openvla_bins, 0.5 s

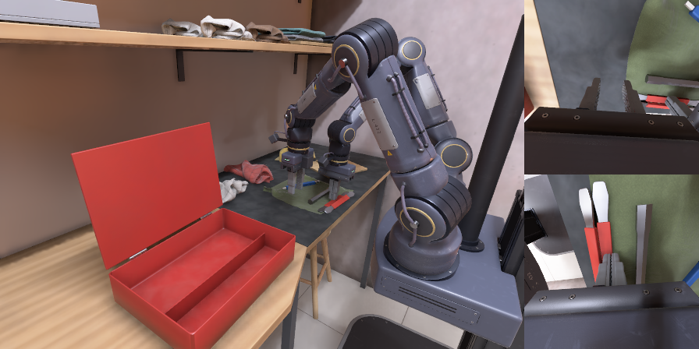R 245 73 1019, -3 93 38, -76 -26 60, 1. L 104 41 924, -3 93 38, 63 -28 72, 34. Base. Camera 471, 2 -93 -38

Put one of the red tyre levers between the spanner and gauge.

128 131 129 128 128 128 11 128 128 128 128 128 128 79 128 128 128
